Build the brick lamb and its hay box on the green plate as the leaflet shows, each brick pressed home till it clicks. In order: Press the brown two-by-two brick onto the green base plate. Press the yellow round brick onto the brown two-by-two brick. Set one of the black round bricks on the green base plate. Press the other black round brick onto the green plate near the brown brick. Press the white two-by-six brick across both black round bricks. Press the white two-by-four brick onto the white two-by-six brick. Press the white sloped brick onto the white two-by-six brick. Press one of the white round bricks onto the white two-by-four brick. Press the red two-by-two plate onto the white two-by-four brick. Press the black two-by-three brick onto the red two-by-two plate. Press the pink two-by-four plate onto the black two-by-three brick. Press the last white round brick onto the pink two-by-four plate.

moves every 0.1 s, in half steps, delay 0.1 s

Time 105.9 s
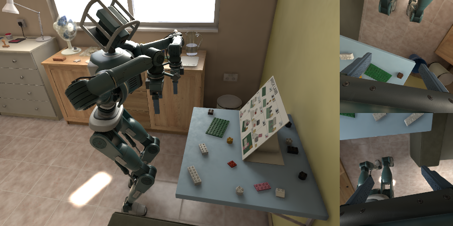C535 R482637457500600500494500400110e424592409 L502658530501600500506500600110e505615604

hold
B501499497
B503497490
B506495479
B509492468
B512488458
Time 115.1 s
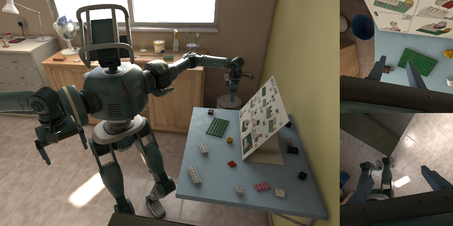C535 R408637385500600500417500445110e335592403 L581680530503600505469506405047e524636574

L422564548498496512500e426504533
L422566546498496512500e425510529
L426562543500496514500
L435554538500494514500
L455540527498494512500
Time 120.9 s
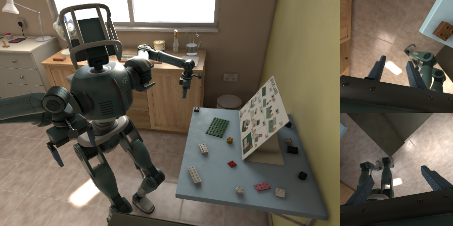C535 R416637386500600500434500425110e341592384 L516699578486599501496500400048e453631602

L548486440500518491500e552508501
L562494425499520488500e573510497
L566500420499520488500e579508495
L559508426498520490500e576506492
L549514439498516490500e561508490
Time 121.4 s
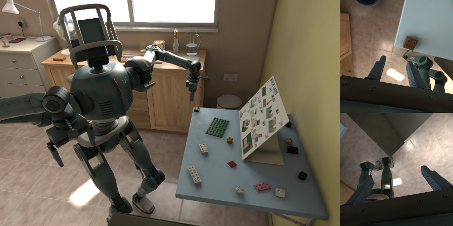C535 R416637386500600500434500425110e341592384 L529697561495600501480500402048e467632602

L533520460497512492500
L517522481498508495500
L505516493
hold
hold
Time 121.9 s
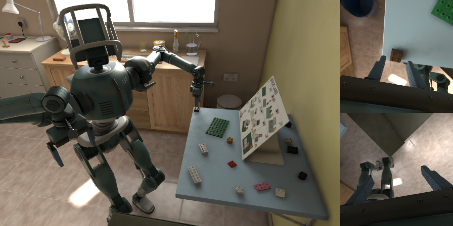C535 R416637386500600500434500425110e341592384 L535701554500600500472500404048e477633600

hold
L499514502
L497528501
L497538501
L500542500
L500536500
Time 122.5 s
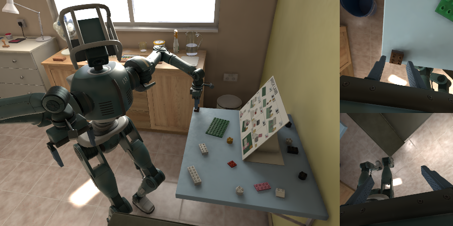C535 R416637386500600500434500425110e341592384 L535706554500600500472500404048e477633600

L500524500
L500512500e500506500
hold
L500500500
L500500500500500500460
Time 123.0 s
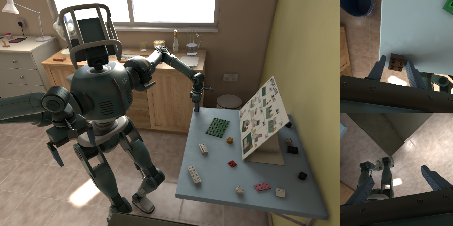C535 R416637386500600500434500425110e341592384 L535712554500600500472500404048e479633599

L500500500500500500460
L500500500500500500460
L500500500500500500464
hold
hold
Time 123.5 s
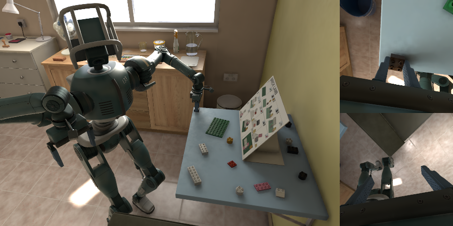C535 R416637386500600500434500425110e341592383 L535712554500600500472500404030e479633599

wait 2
L500484500
L502468496
L506448481500504500500
L516440459500506500500
L527450433500506500500e560502478
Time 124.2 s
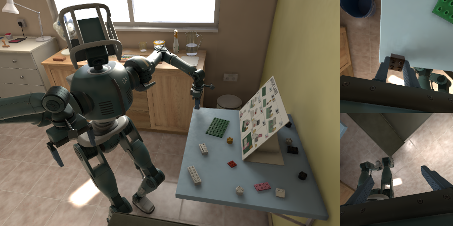C535 R416637386500600500434500425110e341592384 L536704552500600500470500404030e479633599

L536472413499506502500e585506465
L542488405500508500500
L541496402500508500500
L538498403500506500500
L540498400500506500500
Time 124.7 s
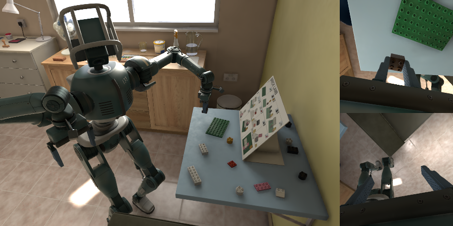C535 R416637386500600500434500425110e341592384 L545698528500600500465500406030e499632590

L542498400500508500500
L541498402500508500500
L540500404498506499500
L539508406498506499500e560492415
L534524419498506499500e550496422
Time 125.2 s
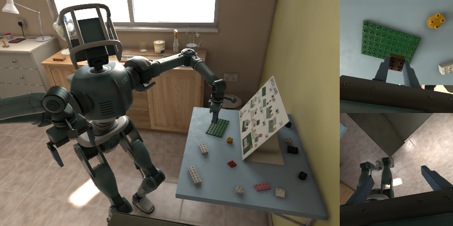C535 R416637386500600500434500425110e341592384 L556698502499600500459500409030e520629570

L526538437500506500500e538502434
L515542465500504500500e520508459
L506534487e508506482
L501518498498502499500
L500506500
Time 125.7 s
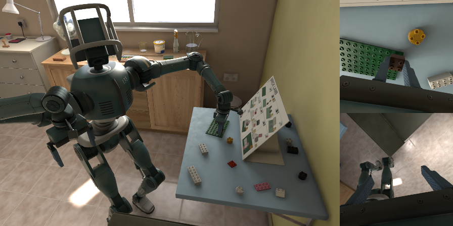C535 R416637386500600500434500425110e341592384 L561707491499600500456500410030e529630555

hold
hold
L502504501501500498500
L504510500
L502512501501500498500
L499510502
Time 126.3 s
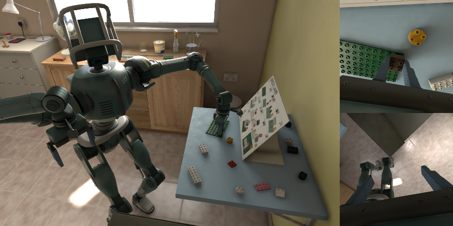C535 R416637386500600500434500425110e341592383 L561708491500600500455500411030e529630555

L496508500
L496508500
L497514501
L499520502
L500526500
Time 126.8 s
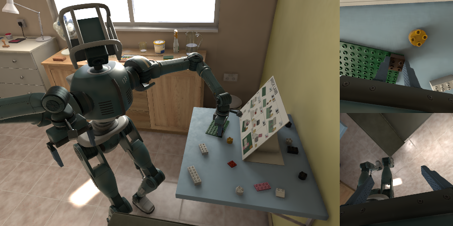C535 R416637386501600500434500425110e341592383 L561709491501600500455501411030e529630555

L500528500
hold
L499524502
L499516502
L499508502
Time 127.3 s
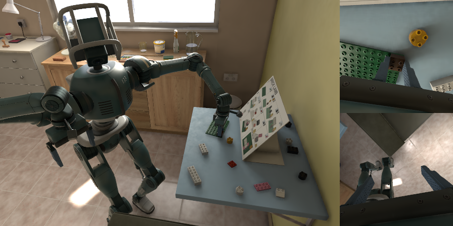C535 R416637386501600500434500425110e341592383 L561710491501600500455500411030e529631555

hold
L500506500
hold
hold
L500506500502500501518
hold
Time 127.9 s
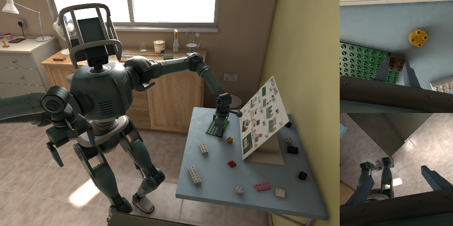C535 R416637386501600500434500425110e341592383 L561710491501600500455500411030e529631555

hold
hold
hold
hold
L500492500
L500476500
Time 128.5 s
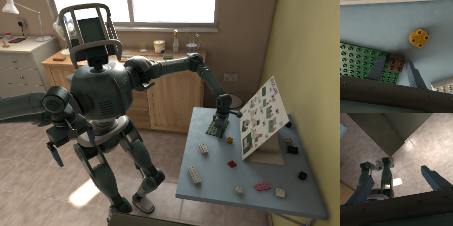C535 R416637386500600500434500425110e341592383 L561711491500600501455501411048e529631554

L506460492498498499500
L518450479500494500500
L532456462500490500500
L547470444500486500500
L546490446499486502500
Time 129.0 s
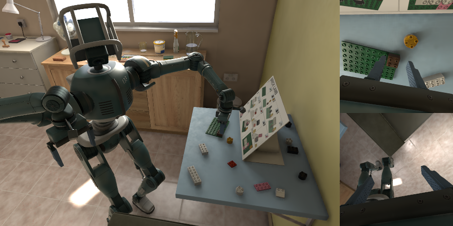C535 R416637386500600500434500425110e341592383 L565701487501600500459501409048e530629552

L531508464499488502500
L516512483
L506506492
hold
L500502500
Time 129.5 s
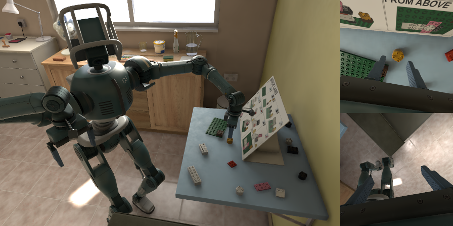C535 R416637386500600500434500425110e341592383 L572701478500600500466500406048e533629541

hold
hold
L500500500500504500500e501492498
L500502500500512500500
L499504497500522500500
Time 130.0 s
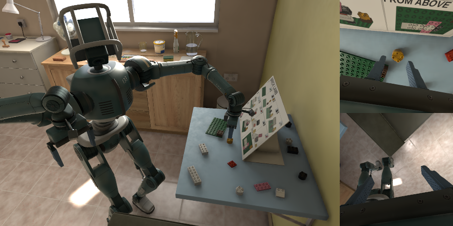C535 R416637386500600500434500425110e341592383 L572701478500600500465500406048e533629541

L499508497500530500500
L501508498500534500500
L501510498500536500500
L499514497500536500500
L499518497498534499500
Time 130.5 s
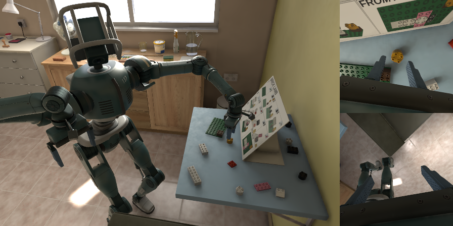C535 R416637386500600500434500425110e341592383 L572703478500600500442500419048e534630540

L500528500498526499500
L500534500500518500500
L500534500
L500526500
L500514500
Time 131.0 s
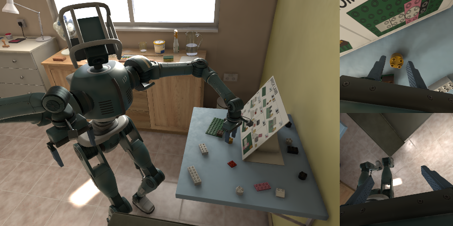C535 R416637386500600500434500425110e341592383 L571710478500600500426500433048e534632539

hold
hold
L500500500500500500460
L500500500500500500460
L500500500500500500460
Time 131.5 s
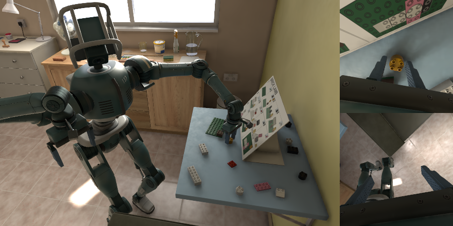C535 R416637386500600500434500425110e341592383 L572712478500600500426500432039e534633538

L500500500500500500465
hold
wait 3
L500482500
L499464502500498500500
L494442508500492500500
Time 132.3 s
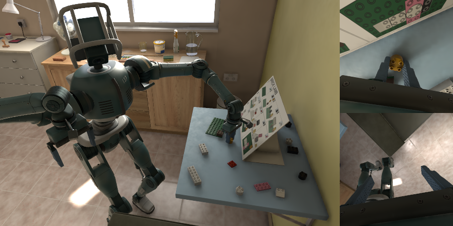C535 R416637386500600500434500425110e341592383 L571711478500600500426500432029e534633539

L486436518500484500500
L475454533500476500500
L465482546502470501500
L460500550502466501500
L465506546500468500500
